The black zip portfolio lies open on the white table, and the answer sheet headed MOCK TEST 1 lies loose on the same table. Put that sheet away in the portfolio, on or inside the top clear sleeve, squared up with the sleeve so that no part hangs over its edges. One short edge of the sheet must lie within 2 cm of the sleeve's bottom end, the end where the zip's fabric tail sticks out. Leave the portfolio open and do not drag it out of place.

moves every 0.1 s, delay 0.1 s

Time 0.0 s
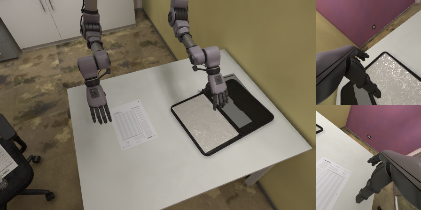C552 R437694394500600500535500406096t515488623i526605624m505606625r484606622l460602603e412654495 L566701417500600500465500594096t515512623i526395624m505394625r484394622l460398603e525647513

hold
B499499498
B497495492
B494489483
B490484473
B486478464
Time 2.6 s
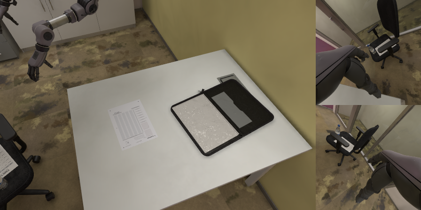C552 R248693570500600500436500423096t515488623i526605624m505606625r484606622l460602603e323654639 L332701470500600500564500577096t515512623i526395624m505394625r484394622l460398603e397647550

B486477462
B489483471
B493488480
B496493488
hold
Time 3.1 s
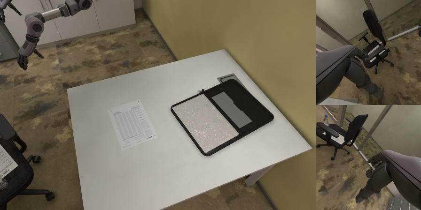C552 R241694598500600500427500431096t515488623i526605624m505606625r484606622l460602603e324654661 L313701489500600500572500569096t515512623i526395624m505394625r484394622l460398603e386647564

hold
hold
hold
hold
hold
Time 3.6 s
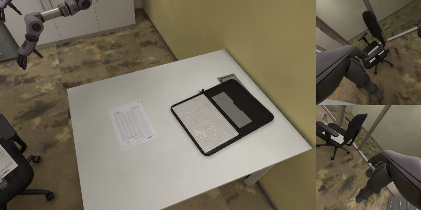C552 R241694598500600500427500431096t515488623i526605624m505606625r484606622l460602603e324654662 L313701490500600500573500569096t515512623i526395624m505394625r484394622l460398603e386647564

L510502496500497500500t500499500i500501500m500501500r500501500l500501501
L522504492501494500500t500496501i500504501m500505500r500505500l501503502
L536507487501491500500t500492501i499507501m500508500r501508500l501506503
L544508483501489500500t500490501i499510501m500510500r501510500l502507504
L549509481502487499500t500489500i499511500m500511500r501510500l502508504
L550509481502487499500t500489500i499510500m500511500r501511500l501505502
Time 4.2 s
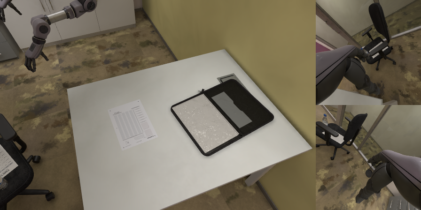C552 R241694598500600500427500431096t515488623i526605624m505606625r484606622l460602603e324654662 L326704485500600501564499577087t515504624i525402626m505402625r485402622l462404606e394651564

L548509481501487499500t500495500i500501500m500501500r500505500l501504502
L550510481501487499500t500484500i499507500m500505500r500504500l501504501
L549509481502487500500t500498500i500502500m500502500
L550509481502487500500t500494500m500503500r500502500
L550509481501487499500t500506500i500499500m500501500
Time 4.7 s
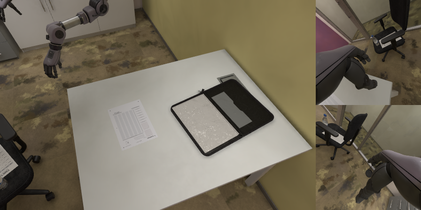C552 R241694598500600500427500431096t515488623i526605624m505606625r484606622l460602603e324654662 L349708476500600504546496589063t515489625i524413626m505410625r485411622l463412609e412656559

L549509482501487499500t500504500
L549509482501487499500
L548509482502488500500
L549509481502487500500
L549508481501487499500
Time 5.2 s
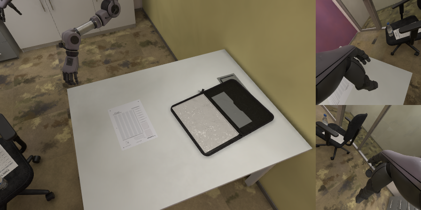C552 R241694598500600500427500431096t515488623i526605624m505606625r484606622l460602603e324654662 L378713466499600507522493597065t515493625i524413626m505412625r486413622l464413609e430655553

L549509482501487499500
L549509482501488499500
L550509481502487499500
L548509481502487500500
L550509481501487500500
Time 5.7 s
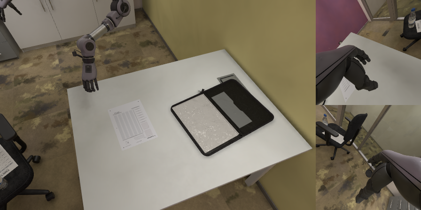C552 R241694598500600500427500431096t515488623i526605624m505606625r484606622l460602603e324654662 L401717457498600509501491600065t515493624i524413626m505412625r486413622l464413609e445651546

L550509482501487499500
L549509482501487499500
L549509481501487499500
L550509481501487499500
L547508482501488499500
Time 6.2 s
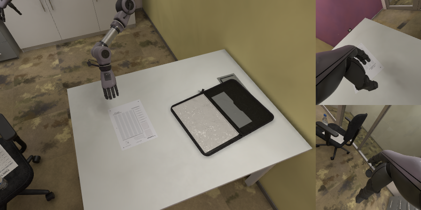C552 R241694598500600500427500431096t515488623i526605624m505606625r484606622l460602603e324654662 L430723447496599512475488596066t515493624i524413626m505412625r486413622l464413609e454644538

L539507485501490499500
L528504489501492500500
L515502495
L505501498
hold
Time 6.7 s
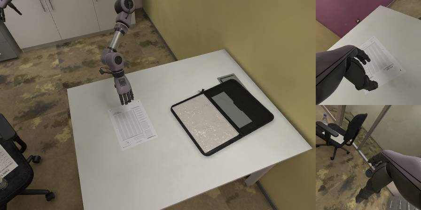C552 R241694598500600500427500431096t515488623i526605624m505606625r484606622l460602603e324654662 L447726440494599513460485591066t515493624i524413626m505412625r486413622l464413609e454641531

hold
hold
R500505500e500505500 L500505501e500505501
R500513500e500513500 L500513501e500513501
R500521500e500520500 L500521501e499520501
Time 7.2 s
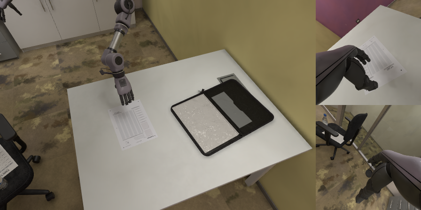C552 R241695598500600500427500431096t515488623i526605624m505606625r484606622l460602603e324655662 L448727440494599513460486591066t515493624i524413626m505412625r486413622l464413609e453641531

R500525500e501522500 L500525500e496523499
R500526500e501522500 L499526500e495523499
R500524500e501522500 L499523500e497522500
R500522500e500521500 L500521499e500522500
R500519500e500521500 L501519499e501521500
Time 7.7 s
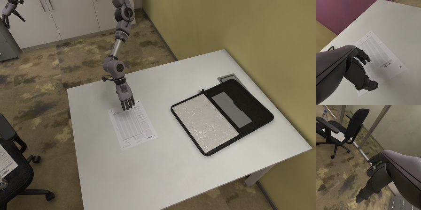C552 R241707598500600500427500431096t515488623i526605624m505606625r484606622l460602603e324665661 L447739441494599513460486591066t515493624i524413626m505412625r486413622l464413609e452652530

R500516500e499521501 L500516499e505521501
R500509500e499515501 L500509500e506514502
hold
hold
hold
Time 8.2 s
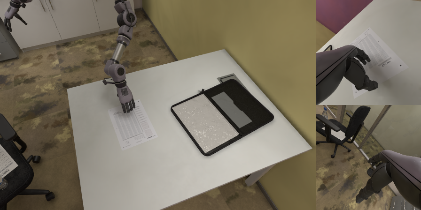C552 R241713598500600500427500431096t515488623i526605624m505606625r484606622l460602603e324674662 L448745440494599513460486591066t515493624i524413626m505412625r486413622l464413609e454660531

hold
hold
L500502501
L501504501
L502506501
L501506501
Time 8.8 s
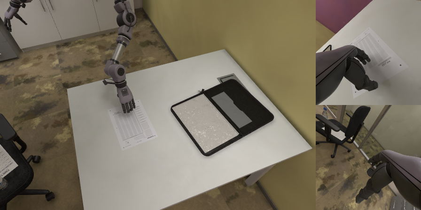C552 R241713598500600500427500431096t515488623i526605624m505606625r484606622l460602603e324674662 L448746441494599513460486591066t515493624i524413626m505412625r486413622l464413609e453660531

L501506502
L501505501
L502505501499499499500
R500500500 L502505501
L501506502500500500500
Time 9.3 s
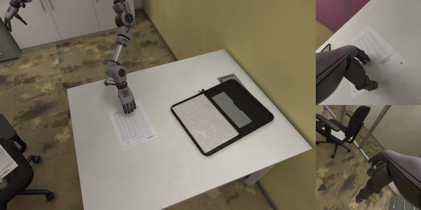C552 R241713598500600500427500431096t515488623i526605624m505606625r484606622l460602603e324674662 L448749441494599513460486591066t515493624i524413626m505412625r486413622l464413609e451661531

L502506501
L501506500
L500500501
hold
L500500502
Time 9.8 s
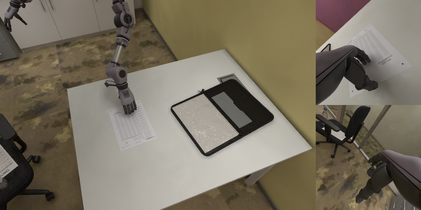C552 R241713598500600500427500431096t515488623i526605624m505606625r484606622l460602603e324673662 L449750441495599512460487591064t515493624i524415626m505414625r486413622l464413609e450661530

hold
hold
hold
L501501501
L500502502i500500499
L498502507
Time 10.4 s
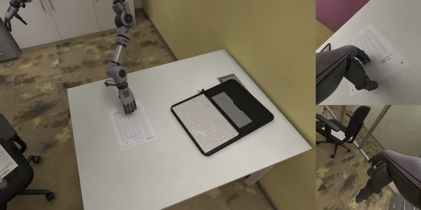C552 R241713598500600500427500431096t515488623i526605624m505606625r484606622l460602603e324674662 L449750442495599512460487591065t515493624i524413626m505413625r486413622l464413609e450661531

L495502514
L493502523
L490502529i500500501
L487502537
L484502543
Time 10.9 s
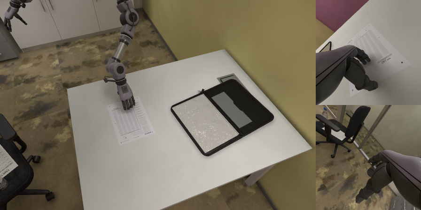C552 R241713598500600500427500431096t515488623i526605624m505606625r484606622l460602603e324674662 L446750451495599512460487591066t515493624i524413625m505413625r486413622l464413609e457663538

L484502546
L484502546i500501500
L484502546
L483502546
L483502546
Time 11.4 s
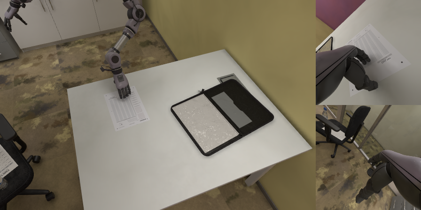C552 R241713598500600500427500431096t515488623i526605624m505606625r484606622l460602603e324674662 L437750474495599512460487591066t515493624i524413626m505413625r486413622l464413609e466665555

L483502546
L484503547i500501500
L484503546
L484502546
L483502546
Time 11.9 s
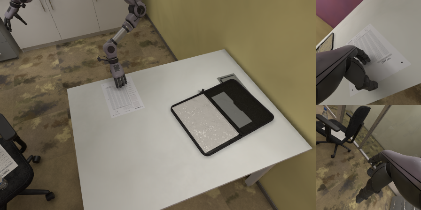C552 R241713598500600500427500431096t515488623i526605624m505606625r484606622l460602603e324674662 L429750497495599511460488591065t515493624i524413625m505413625r486413622l464413609e466668574

L485502543
L487502538
L490502530
L492502522m500501501
L496502513
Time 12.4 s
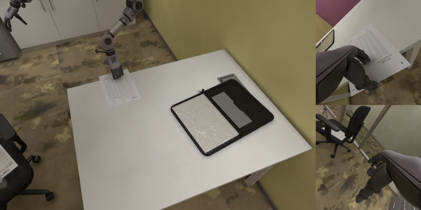C552 R241713598500600500427500431096t515488623i526605624m505606625r484606622l460602603e324674662 L422750515495599512460487591065t515493624i524413625m505413625r486413622l464413609e460668592

hold
hold
hold
Lm500499500
hold
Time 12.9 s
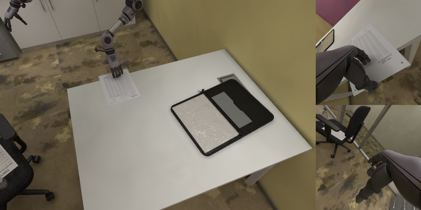C552 R241713598500600500427500431096t515488623i526605624m505606625r484606622l460602603e324674662 L421750517495599512460487591065t515493624i524414626m505414625r486413622l464413609e459668595

hold
L499500502497499499500
L499497503493499497500
L498499507488500495500
L497502509485501493500
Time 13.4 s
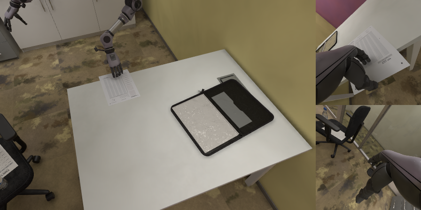C552 R241713598500600500427500431096t515488623i526605624m505606625r484606622l460602603e324674662 L421750517498600505459495591065t515493624i524414626m505413625r486413622l464413609e458668597

L496506512483501493500
L496507510483501493500
L499507506483501493500i500499500
L500506500483501493500
L501506496483500493500
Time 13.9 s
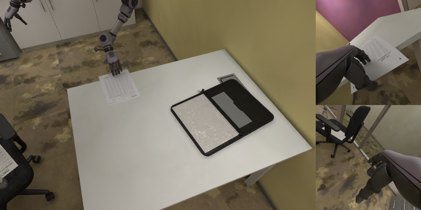C552 R241713598500600500427500431096t515488623i526605624m505606625r484606622l460602603e324674662 L420752521511596475462527588065t515493624i524413626m505413625r486413622l464413609e451668605

L502506494483500493500
L502506494483501494500
L503507494483501493500
L503506494482500493500
L502503493483500494500
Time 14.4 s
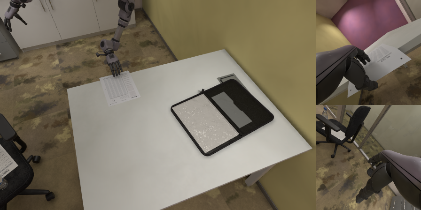C552 R241713598500600500427500431096t515488623i526605624m505606625r484606622l460602603e324674662 L422755517523581447468558575065t515493624i524413626m505413625r486413622l464413609e446672598

L500493496489500496500
L500484500495500497500
L501487502
L501495501
hold
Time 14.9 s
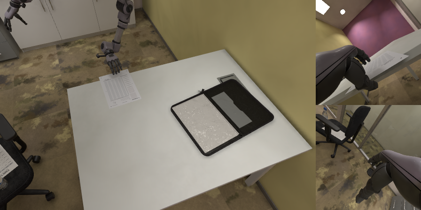C552 R241713598500600500427500431096t515488623i526605624m505606625r484606622l460602603e324674662 L422751516528571436472570566065t515493624i524413626m505413625r486413622l464413609e443673595

hold
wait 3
Lt506491500i499506500
Lt504490501i500503501
Lt502490501i499506500
Lt500491500i499506500
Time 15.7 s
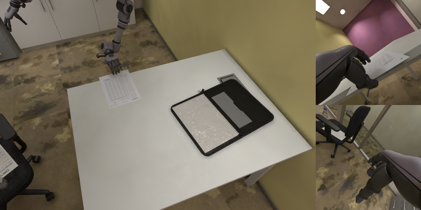C552 R241713598500600500427500431096t515488623i526605624m505606625r484606622l460602603e324674662 L422751515528572436472570566057t519487625i524416626m505413625r486413622l464413609e443673595

Lt500490500
Lt501490500i499505500
Lt501491500i500505500
Lt501491499i500505499
Lt501491499i500505499
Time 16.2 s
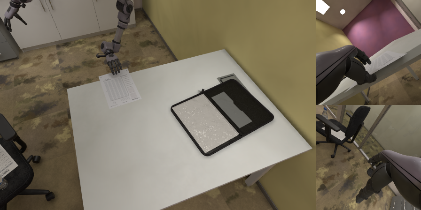C552 R241713598500600500427500431096t515488623i526605624m505606625r484606622l460602603e324674662 L422751515528572436472570566041t519474625i523423626m505413625r486413622l464413609e443673595

Lt501491499i500505499
Lt501492499i500505499
Lt501491498i500505499
Li500505499
Lt501496499i500505499
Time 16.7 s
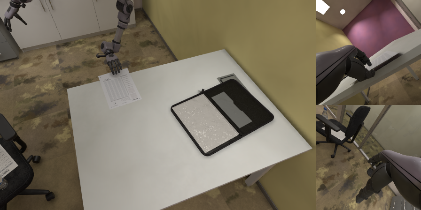C552 R241713598500600500427500431096t515488623i526605624m505606625r484606622l460602603e324674662 L422751515528572436472570566023t521460624i522432624m505413625r486413622l464413609e443673595

Li500505499
Li500505499
L500498500499500500500i500505498
L500497499498500500500i500505498
Li500505499
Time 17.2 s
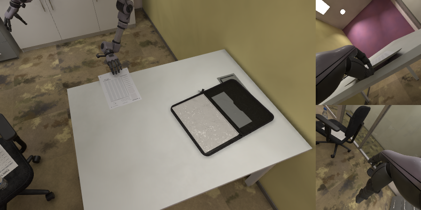C552 R241713598500600500427500431096t515488623i526605624m505606625r484606622l460602603e324674662 L422750515528571435472570566015t522456623i522440622m505413625r486413622l464413609e443673595

hold
Li500504499
Li500505498
hold
L500498500
L501492499
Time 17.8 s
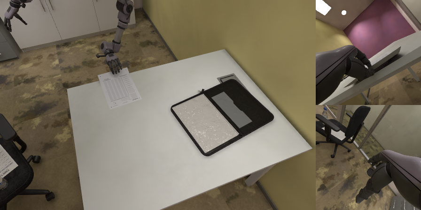C552 R241713598500600500427500431096t515488623i526605624m505606625r484606622l460602603e324674662 L422750515528570435472571565015t522458623i521444621m505413625r486413622l464413609e443673595

L502483497
L503473495
L503464493i500504499
L504455492
L504447489i500504498
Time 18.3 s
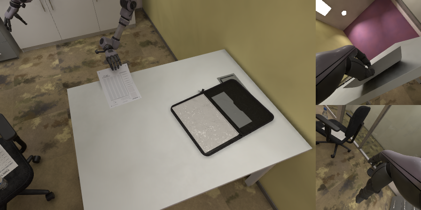C552 R241713598500600500427500431096t515488623i526605624m505606625r484606622l460602603e324674662 L423737513528571435472571565015t522458623i521445621m505413625r486413622l464413609e449670600

L505444488i500505498
L506444486499500500500
L507446485
L508446483
L508446481
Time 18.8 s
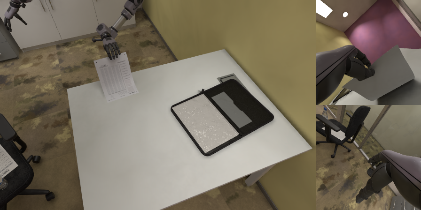C552 R241713598500600500427500431096t515488623i526605624m505606625r484606622l460602603e324674662 L426708506527571435472570565015t522459624i521445621m505413625r486413622l464413609e461664605

L508446480
L509446480
L508450481
L506459484
L504472489
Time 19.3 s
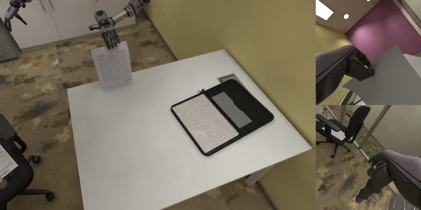C552 R241713598500600500427500431096t515488623i526605624m505606625r484606622l460602603e324673662 L430683497527571435472570565015t522459624i521445621m505413625r486413622l464413609e473660597

L502486495
L501495499
hold
L500500500
hold
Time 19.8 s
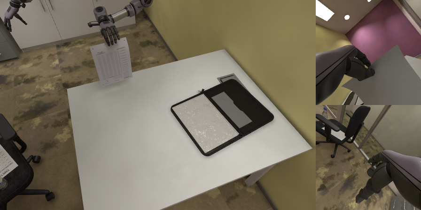C552 R241713598500600500427500431096t515488623i526605624m505606625r484606622l460602603e324674662 L432676494528570435472571565015t522459624i521445621m505413625r486413622l464413609e476659591

hold
hold
hold
hold
hold
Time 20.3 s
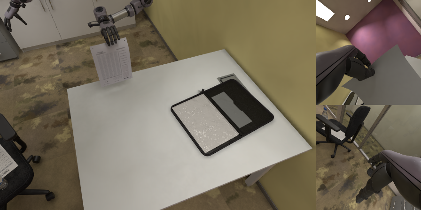C552 R241713598500600500427500431096t515488623i526605624m505606625r484606622l460602603e324674662 L432676494528570434472571565015t522459624i521445621m505413625r486413622l464413609e476659591

hold
hold
hold
hold
hold
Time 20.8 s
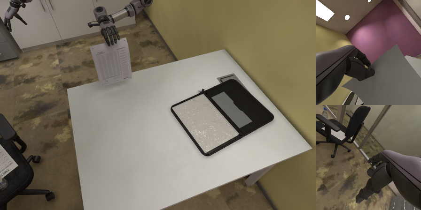C552 R241713598500600500427500431096t515488623i526605624m505606625r484606622l460602603e324674662 L432676494528570434472571565015t522459624i521445621m505413625r486413622l464413609e476659591

hold
hold
B500501501
B501506502
B502514505
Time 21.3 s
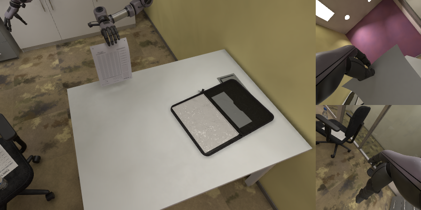C552 R241713598500600500427500431096t515488623i526605624m505606625r484606622l460602603e324674661 L432676494528570435472571565015t522459624i521445621m505413625r486413622l464413609e476659591

B503523508
B504531511
B504539513
B505546516
B506552519
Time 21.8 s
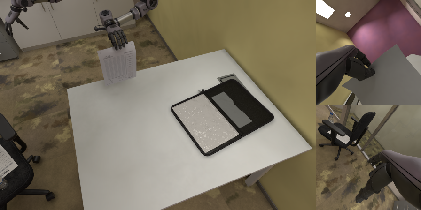C552 R251713581500600500430500429096t515488623i526605624m505606625r484606622l460602603e330674649 L445676484530570436470571563015t522459624i521445621m505413625r486413622l464413609e485659584

B506557521
B507562522
B507565523
B507570525
B507573526
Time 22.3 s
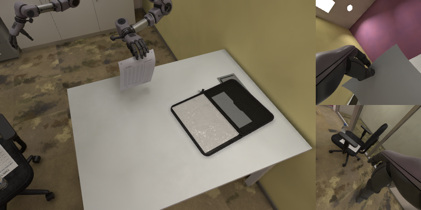C552 R274713545500600500436500423096t515488623i526605624m505606625r484606622l460602603e347674620 L476676463535570438465571561015t522459624i521445621m505413625r486413622l464413609e506659567

B508574526
B508574526
B508572525
B508572526
B507570525
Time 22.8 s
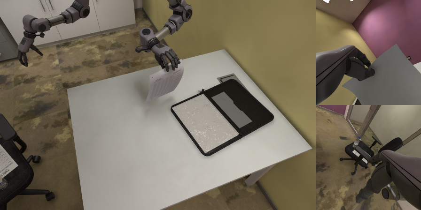C552 R303713507500600500442500418096t515488623i526605624m505606625r484606622l460602603e372674586 L511676443540570441460571558015t522459624i521445621m505413625r486413622l464413609e535659547

B507565523
B506561522
B506557520
B506552518
Li500505498 B505544516
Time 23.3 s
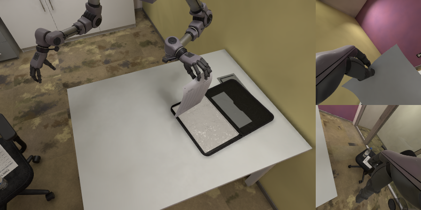C552 R337713471500600500450500413096t515488623i526605624m505606625r484606622l460602603e396674557 L550676426545570445455571554015t522459624i521445621m505413625r486413622l464413609e562659533

B504537514
B504531511
B503523508
B502514505
B501506502
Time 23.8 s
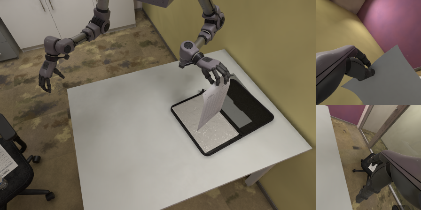C552 R354713455500600500454500411096t515488623i526605624m505606625r484606622l460602603e411674542 L568675419548570447453571552015t522459624i521446621m505413625r486413622l464413609e578659526

hold
hold
hold
hold
hold
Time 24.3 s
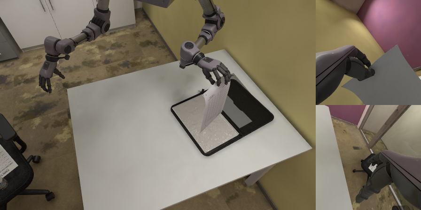C552 R354713454500600500454500411096t515488623i526605624m505606625r484606622l460602603e412674541 L569676419548570447452571552015t522459624i521446621m505413625r486413622l464413609e579659525

hold
hold
hold
hold
hold
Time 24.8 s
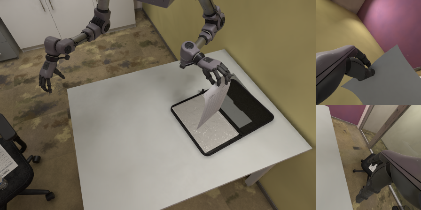C552 R354713454500600500454500411096t515488623i526605624m505606625r484606622l460602603e412674541 L569676419548570447452571552015t522459624i521446621m505413625r486413622l464413609e579659525

hold
hold
hold
hold
hold
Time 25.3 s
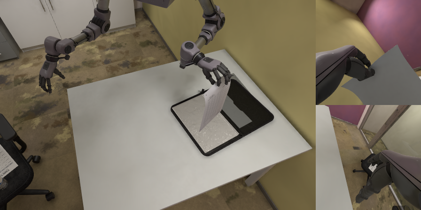C552 R354713454500600500454500411096t515488623i526605624m505606625r484606622l460602603e412674541 L569676419548570447452571552015t522459624i521446621m505413625r486413622l464413609e579659525

hold
hold
hold
hold
hold
L504500492500502500500
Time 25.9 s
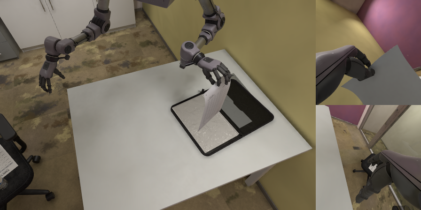C552 R354713454500600500454500411096t515488623i526605624m505606625r484606622l460602603e412674541 L569676419548570447452571552015t522459624i521446621m505413625r486413622l464413609e579659525

L509500482500504500500
L515500471500506499500
L519500464500508500500
L521500461501508500500
L521500461501508500500
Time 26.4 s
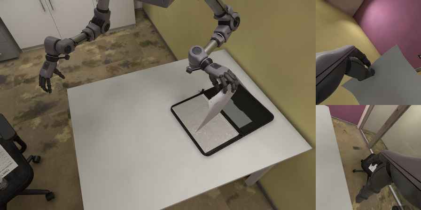C552 R354713454500600500454500411096t515488623i526605624m505606625r484606622l460602603e412674541 L575676406542570443458571556015t522459624i521446621m505413625r486413622l464413609e594652512

L518505464500509500500
L514511472500509500500
L502520496500505500500
L490527517500502500500
L483531530
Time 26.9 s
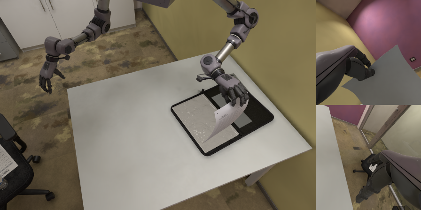C552 R355713454500600500454500411096t515488623i526605624m505606625r484606622l460602603e412673541 L581682394535571438465571562015t522459624i521446621m505413625r486413622l464413609e608639496

L483530531501501501500
L485530529502500501500
L485531528503500502500
L484532528504500502500
L485532528505501503500
